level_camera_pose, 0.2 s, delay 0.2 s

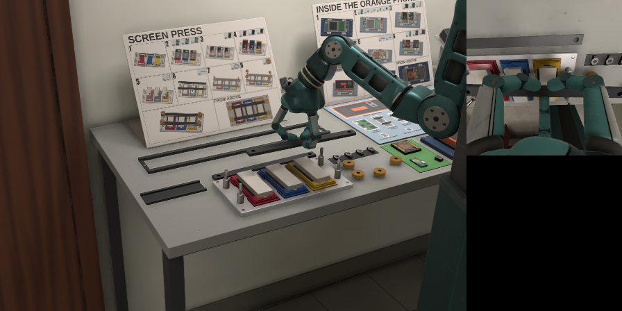R 163 656 1317, 0 100 1, 100 0 -10, 20, tips 0 -15 133, 13 7 134, -22 13 137. Base. Camera 1596, 0 46 89, 100 -1 0
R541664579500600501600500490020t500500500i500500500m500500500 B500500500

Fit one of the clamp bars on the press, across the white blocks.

R534665560500600500600500493005t500501499i495497496m513492492
